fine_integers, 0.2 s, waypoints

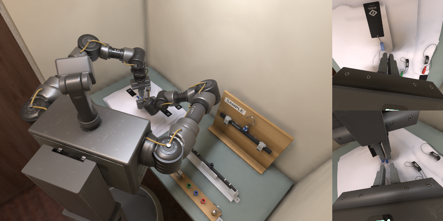R 532 41 51, 63 52 -57, 64 -77 0, 14. L 563 65 61, 0 0 -100, 63 -78 0, 5. Base. Camera -264 -347 1005, 61 18 -77, 32 -95 3
53221,4146,5139,-23888,-8559,-12408,1400,56299,6529,6102,29577,10501,28,478,0,0,0

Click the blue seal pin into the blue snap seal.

53827,4534,5022,-23954,-8467,-12441,1400,56295,6541,6113,29575,10498,30,0,7,0,0
